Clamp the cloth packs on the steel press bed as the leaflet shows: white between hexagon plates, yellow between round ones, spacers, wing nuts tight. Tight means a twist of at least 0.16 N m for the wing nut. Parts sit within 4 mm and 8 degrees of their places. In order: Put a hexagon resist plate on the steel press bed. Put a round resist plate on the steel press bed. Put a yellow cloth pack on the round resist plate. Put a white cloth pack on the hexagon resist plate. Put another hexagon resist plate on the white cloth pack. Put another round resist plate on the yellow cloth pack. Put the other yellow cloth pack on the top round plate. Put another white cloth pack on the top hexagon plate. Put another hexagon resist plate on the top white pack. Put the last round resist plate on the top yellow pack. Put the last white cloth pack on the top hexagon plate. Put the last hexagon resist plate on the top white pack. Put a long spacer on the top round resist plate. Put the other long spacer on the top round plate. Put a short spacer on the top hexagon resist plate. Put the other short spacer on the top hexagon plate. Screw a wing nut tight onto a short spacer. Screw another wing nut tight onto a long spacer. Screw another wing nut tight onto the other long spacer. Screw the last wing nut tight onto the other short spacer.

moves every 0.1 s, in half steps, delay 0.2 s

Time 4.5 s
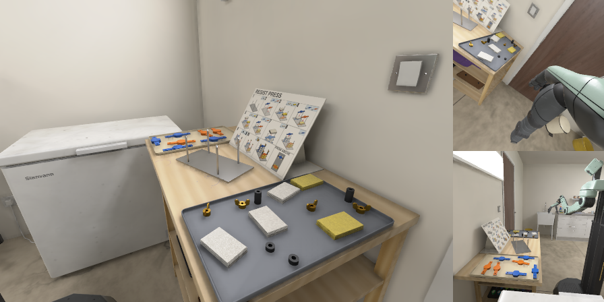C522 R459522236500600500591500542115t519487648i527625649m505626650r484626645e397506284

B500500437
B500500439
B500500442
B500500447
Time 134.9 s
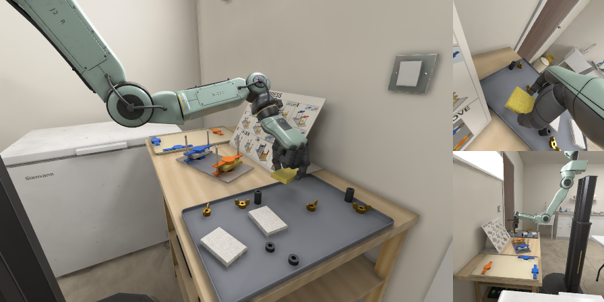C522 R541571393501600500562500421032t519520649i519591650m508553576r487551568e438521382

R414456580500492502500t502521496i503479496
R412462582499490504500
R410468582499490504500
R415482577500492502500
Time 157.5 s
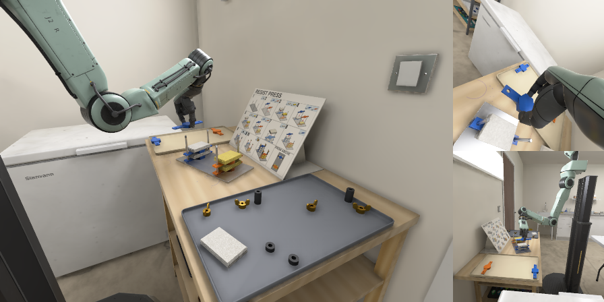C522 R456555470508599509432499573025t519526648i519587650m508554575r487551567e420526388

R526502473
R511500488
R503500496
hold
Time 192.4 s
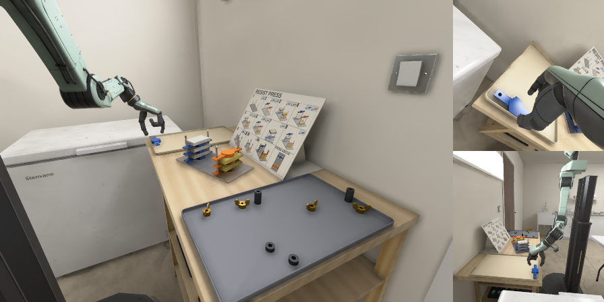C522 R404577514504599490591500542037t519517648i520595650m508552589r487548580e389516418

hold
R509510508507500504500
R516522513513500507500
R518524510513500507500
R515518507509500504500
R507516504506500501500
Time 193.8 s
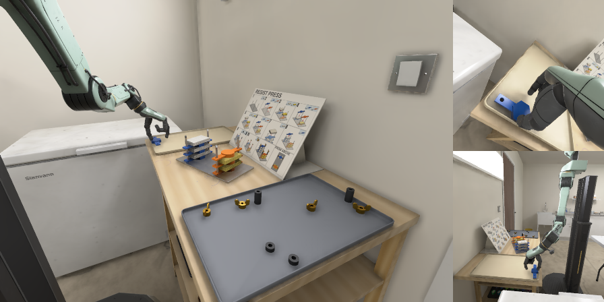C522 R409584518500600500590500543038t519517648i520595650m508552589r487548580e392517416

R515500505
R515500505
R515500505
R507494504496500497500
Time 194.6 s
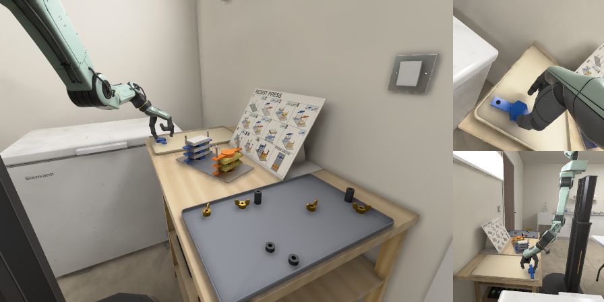C522 R413583520501600497590500543037t520517648i520595650m508552589r487548580e393515420

hold
R500498498
hold
R500500500
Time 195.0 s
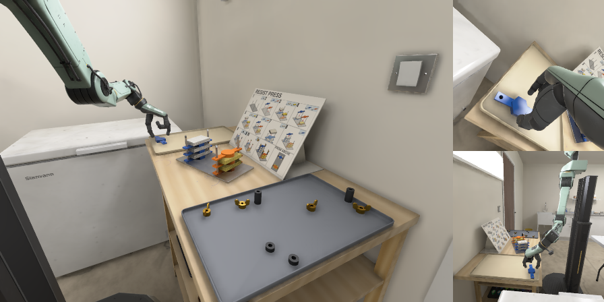C522 R410581519504599491590500543037t520517648i520595650m508552589r487548580e391513422

hold
hold
hold
R500504502500490500500
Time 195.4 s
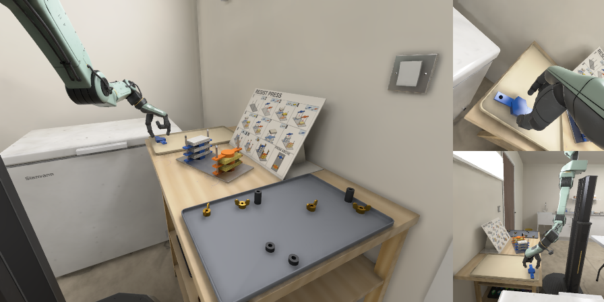C522 R410581519504599491590500543037t520517648i520595650m508552589r487548580e391513422

R497510505500480500500
R497512504498480500500
R497510504500486500500
R500514502
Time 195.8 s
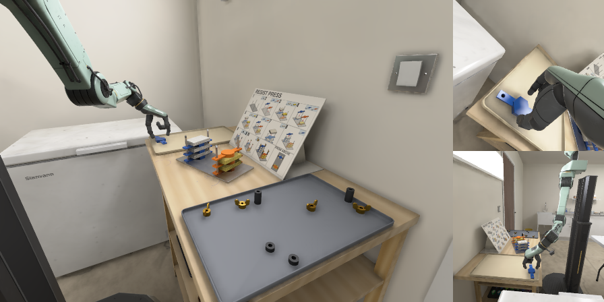C522 R410582519505599491586500551037t520517648i520595650m508552589r487548580e392514420

R500520498500498500500
R500520500
R500514500
R500506500
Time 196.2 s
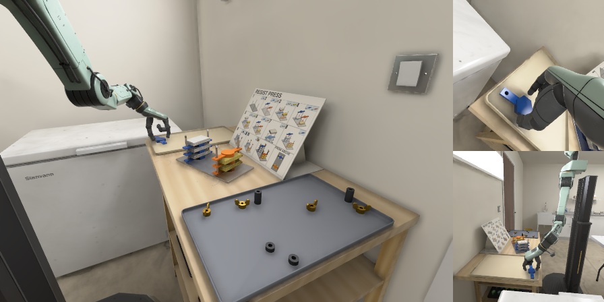C522 R409586519506599491583500555037t520517648i520595650m508552589r487548580e392515420

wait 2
Rt500503500i500497500
Rt500507500i500493500
Rt499510500i500490500
Rt500501500i500499500
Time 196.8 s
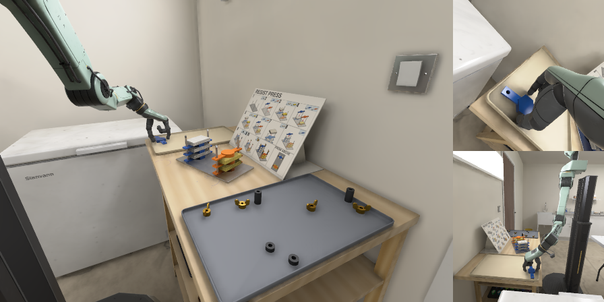C522 R409587520506599491584500555036t520518648i520595650m508552589r487548580e392515420

Rt500510498i501490498m500500498r500500498
Rt502520496i503480496m500500496r500500496
Rt502526494i504475494
Ri503476494m500500496r500500496
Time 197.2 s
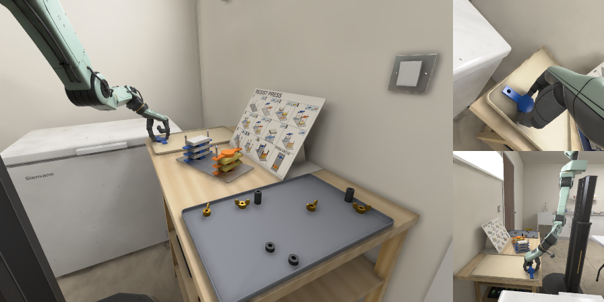C522 R409587520506599491584500555028t520524648i520588650m508552589r487548579e392515420

Rt502526494i503475494m500500496r500500497
Rm500500496r500500497
Rm500500496r500501497
Rm500500496r500501497
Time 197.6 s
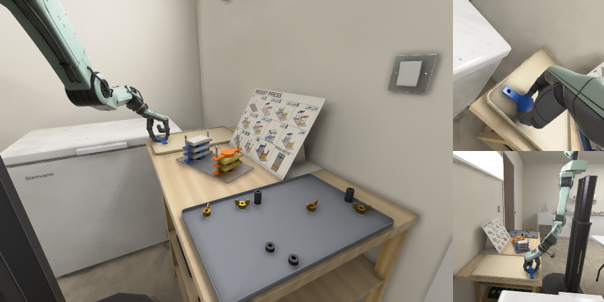C522 R409587520506599491584500555025t520525648i520587649m508552584r487549575e392515420

hold
R500482498500498500500m500500497r500501497
R503450496
R511436488500488500500m500501498
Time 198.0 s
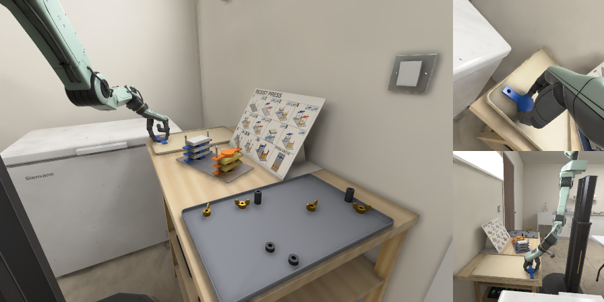C522 R409587520506599491584500555025t520525648i520587650m508553579r487550571e392515420

R523446476500474500500r499502499
R532456466500464500500
R534458462500462500500
R539464457500460500500
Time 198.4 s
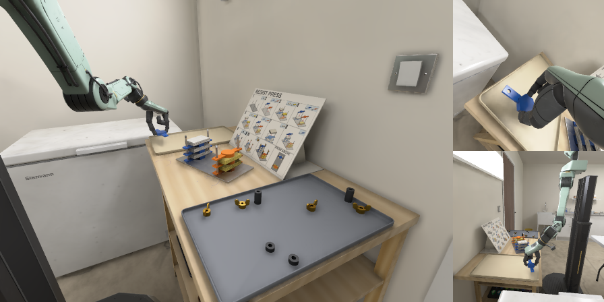C522 R412576517507599492577500563025t520525648i520587650m508553576r487551568e394519413

R547470448498454500500
R553474441500452500500
R555474440500452500500
R555474440500452500500
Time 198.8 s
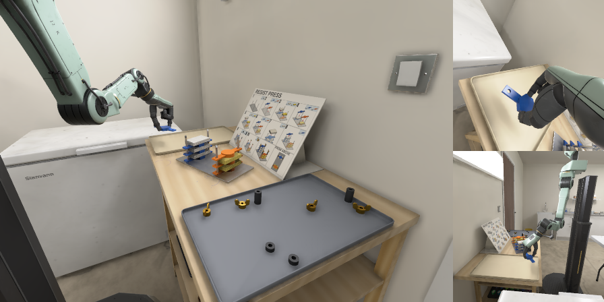C522 R419569509509599494557500582025t520525648i520587650m508554576r486552568e399525398

R555474442500452500500
R555476442498452500500
R555476440498450500500
R557474440498450502500
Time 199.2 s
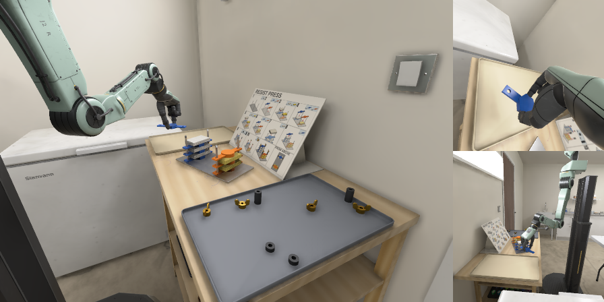C522 R433562495510599499519499598025t520525648i520587650m508554576r486552568e403529385

R560478437498450502500
R563482433498446500500
R565488430498444500500
R570494428496444501500
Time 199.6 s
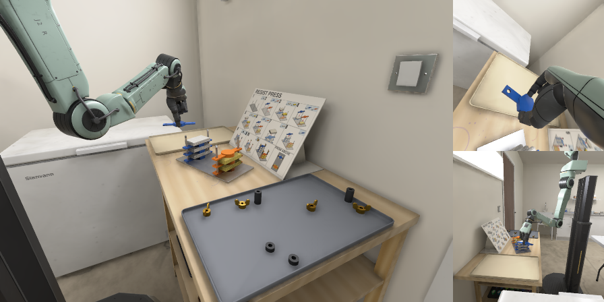C522 R446556481510599503480499598025t520525648i520587650m508554576r486552568e408529382

R572500425496442501500
R562502437496450501500
R544502456496464501500
R524502474496478499500
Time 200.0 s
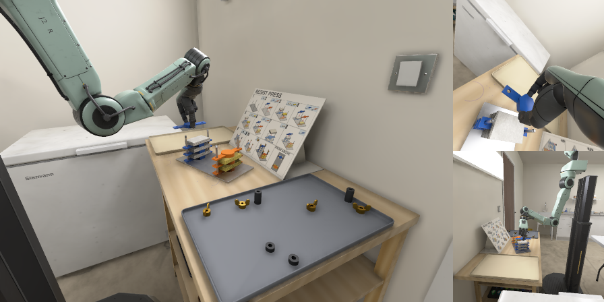C522 R460554466509599508441499580025t520525648i520587650m508554576r486552568e419527385

R508502489
hold
R500500500
hold
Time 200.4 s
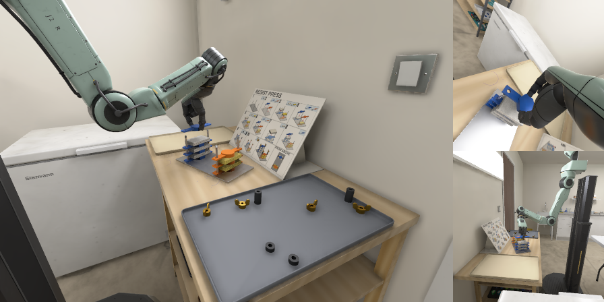C522 R467555459507599509427499568025t520525648i520587650m508554576r486552568e425525387

hold
hold
R500510498
R498518498
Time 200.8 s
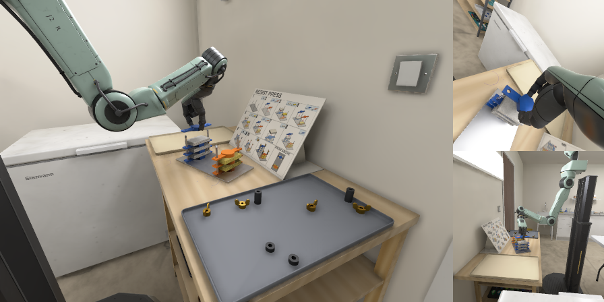C522 R467555459507599508427500568025t520525648i520587650m508554576r486552568e425525387

R498518498
R500512498
R500508500
R500508500
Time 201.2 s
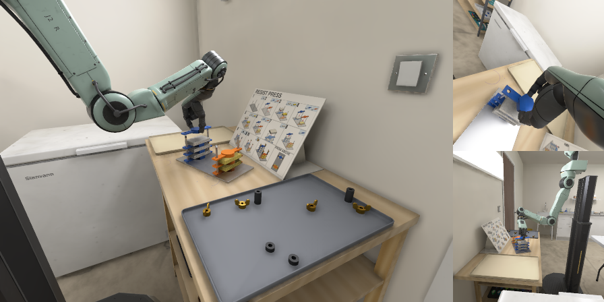C522 R467557459507599508427500568025t520525648i520587650m508554576r486552568e424525386

R500508500
R500508500
hold
hold
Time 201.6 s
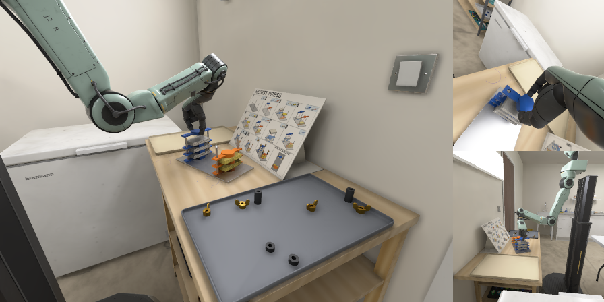C522 R467560459507599508427500568025t520525648i520587650m508554576r486552568e424525386

hold
R500510500
R500522500
R500522500
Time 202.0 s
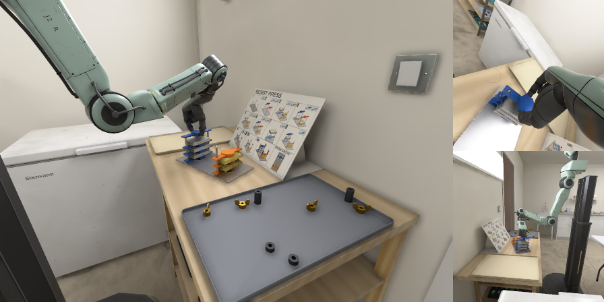C522 R467561459507599508427500568025t520525648i520587650m508554576r486552568e423525386

R500514500
hold
hold
R500500500
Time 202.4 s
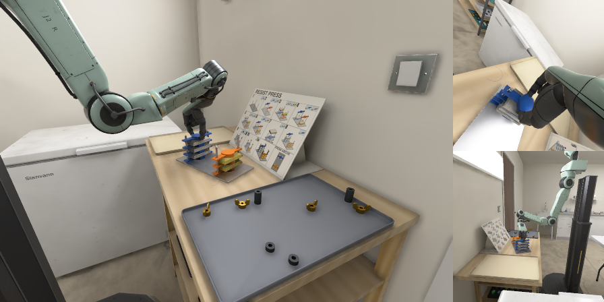C522 R467565459507599508427500568025t520525648i520587650m508554576r486552568e423526385

hold
Rt501520496i502481496
Rt501507499i501493499
R500498500t500499500i500501500
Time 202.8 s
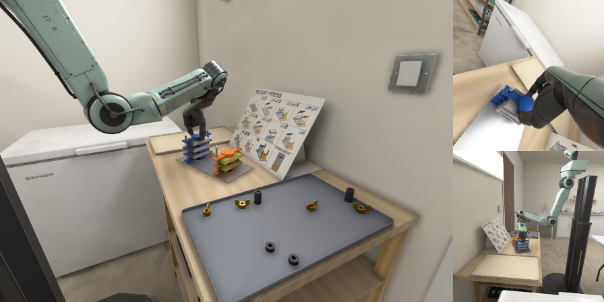C522 R467565459507599508427500568025t520525648i520587650m508554576r486552568e423526385

hold
R500498500t500499500
Ri501500500
Rt500498500i500502500
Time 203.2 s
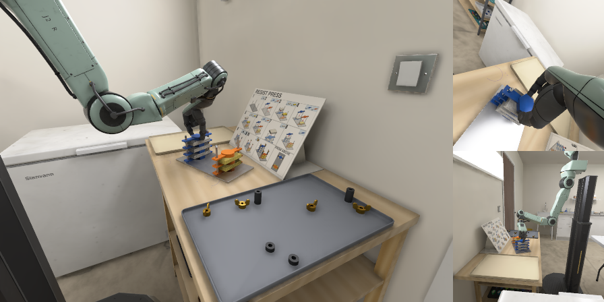C522 R467565459507599508427500568028t520523649i520589650m508554576r486552568e423526385

Rt500494500i500506500m500499504r500498503
R500496500i500506500m500499508r501497507
R500480500i500504500m500498509r501497508
R500466500t500499500i500501500m500500507r501498507
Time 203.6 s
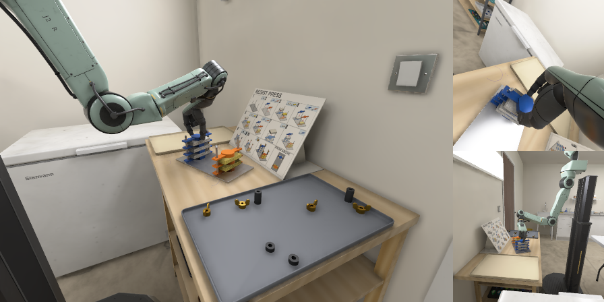C522 R467565459507599508427500568032t520521649i520591650m508553577r486552568e423526385

R500474500m500500505r500499505
Rm500501504
Rr500500502
R500500500
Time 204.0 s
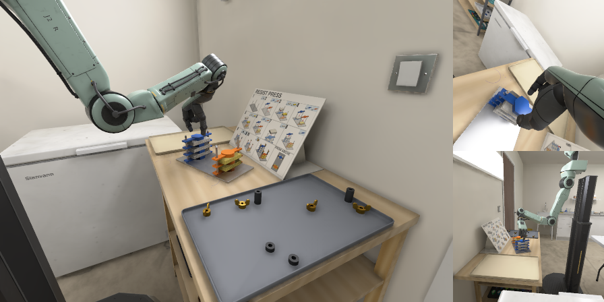C522 R467560459508599508427500568037t520517649i520595650m508552586r487548577e424525386

R502496498t500502500i500499500
R515482489500512502500t500505500i500495500
R533468476500528502500t500508500i500492500
R563476454498542502500t500510500i500489500
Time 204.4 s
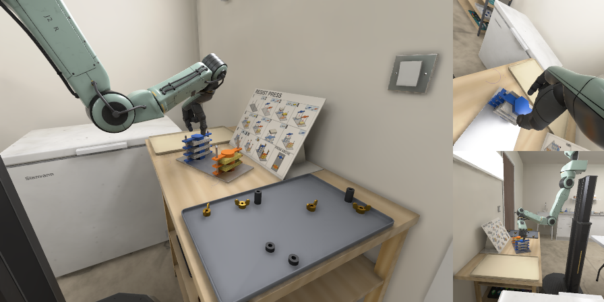C522 R467559459507599508427500568037t520518649i520595650m508553589r487548580e424525386

R591492433498550502500t500503500i500497500
R603498425500552502500t500511498i501489498m500500497r500501498
R605500425500554502500t499500500i500498500m499500500r499500500
R605500425498554502500t500502500i500498500m500500501r500500501
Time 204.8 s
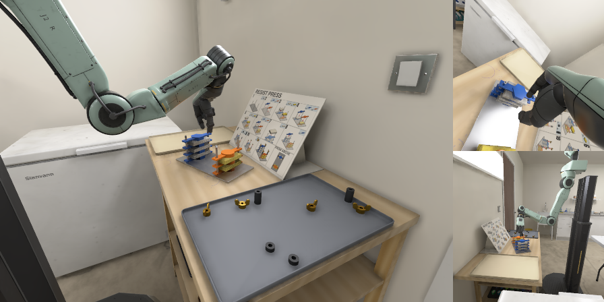C522 R480555449507600504450500587023t520527649i520585650m508553589r487548580e426525382

R605500423498554502500t500504500i500496500m500500501r500500501
R603502423498554500500t501515497i502486497m500500497r500500497
R605506423498554500500t500499500i500501500m500500501r500500501
R605510424498554500500t500495501i499506501r500500501
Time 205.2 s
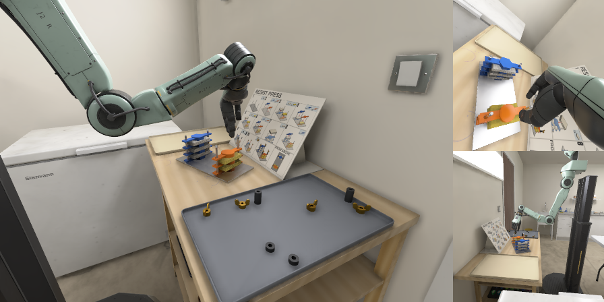C522 R503554433506600502489499599017t520530648i520581650m508552589r487548580e431524376

R603516425498554502500t499492502
R603520425500554500500
R605524425500554500500
R603524425500554500500
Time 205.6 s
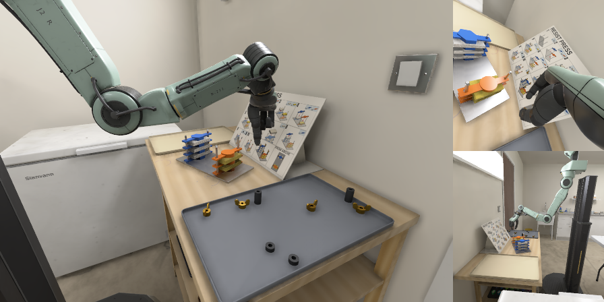C522 R526557416503600499530500596017t520531648i520582650m508552590r487548580e439522372

R603522425498554498500
R603522425498554498500
R603522425500554498500
R603522427500554498500
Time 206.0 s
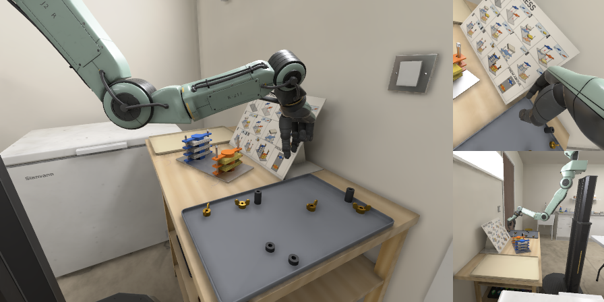C522 R549562400501600498565501576018t519530649i520582650m508552590r487548580e448517369

R598522428500552498500
R586524438500546498500
R572524445498540498500
R550528463498532498500
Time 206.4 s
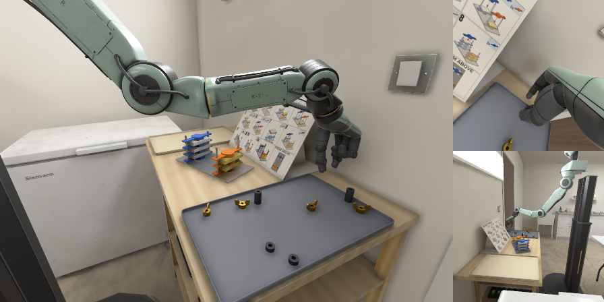C522 R569566385499600499588501548018t519530649i520582650m508552590r487548580e461508365

R528532483499522496500
R509528496499514496500
R502514500498506498500
hold
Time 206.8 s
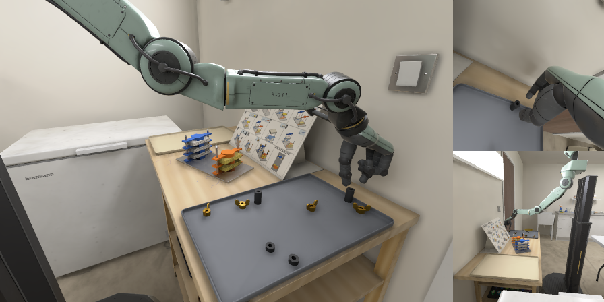C522 R583573375499600501598501520018t519530649i520582650m508552590r487548580e471500364

hold
hold
hold
hold
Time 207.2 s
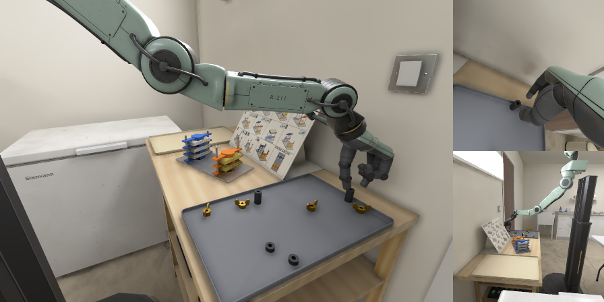C522 R584575375500600500598500518018t519530649i520582650m508552590r487548580e471500365

R497510514
R497520526
R498528520
R501530506
R500528500
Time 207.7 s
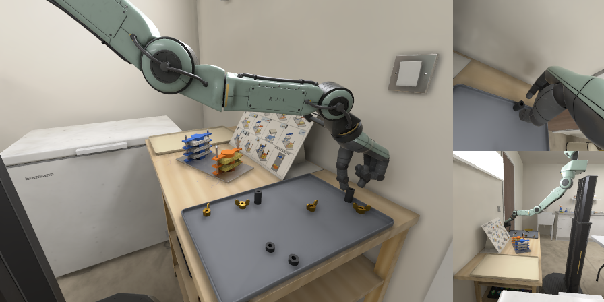C522 R583576377500600500598500518018t519530649i520582650m508552590r487548580e471500366

R498522498
R498510498
hold
hold
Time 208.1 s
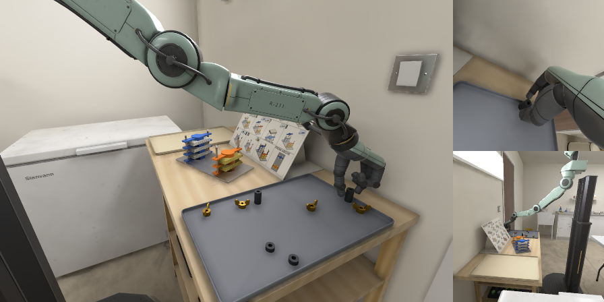C522 R583583378500600500598500518018t519530649i520582650m508552590r487548580e473497367

Rt500503500i500499500
Rt500506500i500496500
Rt500506500
Rt500505500i500496500
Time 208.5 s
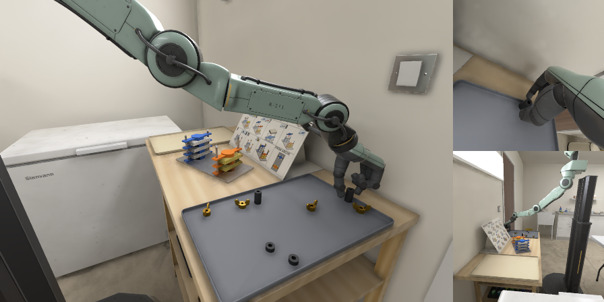C522 R583583378500600500598500518018t519530649i520582650m508552590r487548580e473497366

Rt500505500i500496500
Rt500505500i501496500
Rt500505500i501495500
Rt500505500i501495500
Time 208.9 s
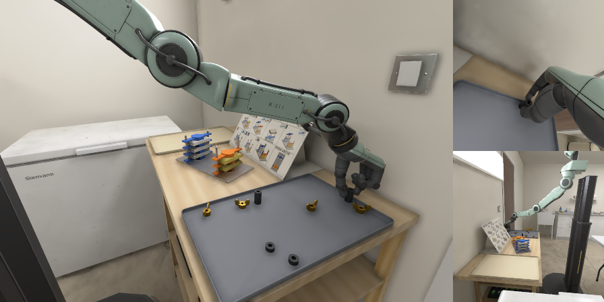C522 R583583378500600500598500518008t519538649i521577650m508552590r487548580e473497366

Rt500503499i500498499m500500499
Rt501506498i501495498m500500497r500500497
Rm500499496r500500496
Rt501507498i501493499m500500496
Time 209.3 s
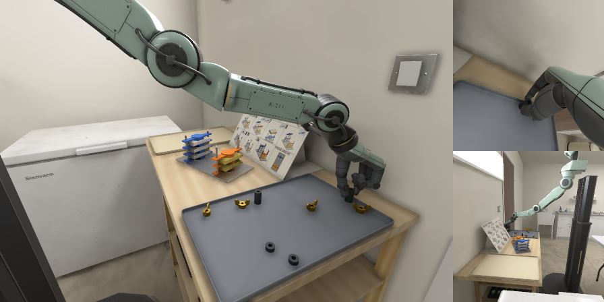C522 R583583378500600500598500518004t519540650i521575651m508552590r487548580e473497366

Rm500500496r500500497
Rm500500496r500500497
Rm500500496r500500497
R500496500m500500496r500501497
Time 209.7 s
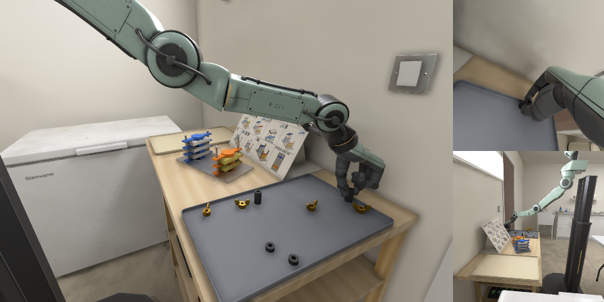C522 R583583378500600500598500518003t519541649i521575650m508552585r487549576e473497366

R500472502m500500496r500501497
R497446504
R483442515m500501498r500501498
R466452528
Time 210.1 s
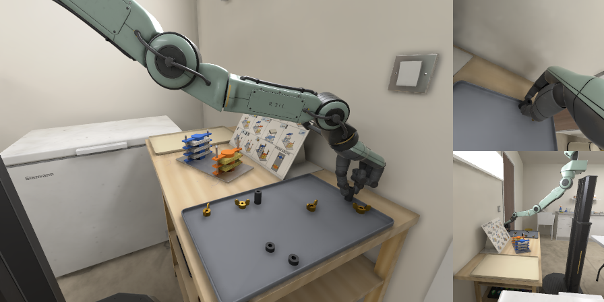C522 R583581378500600500598500518003t519541649i521574651m508552580r487549572e472499367

R458458536
R453462541
R438468555
R423474566
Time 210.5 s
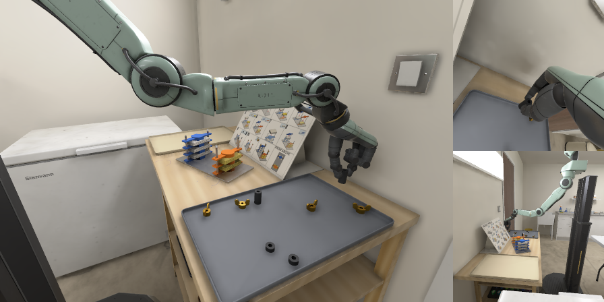C522 R577569383501600500598499518003t519541649i521574651m508553578r487550570e462508369

R413474574
R406472579
R404472582
R403472584
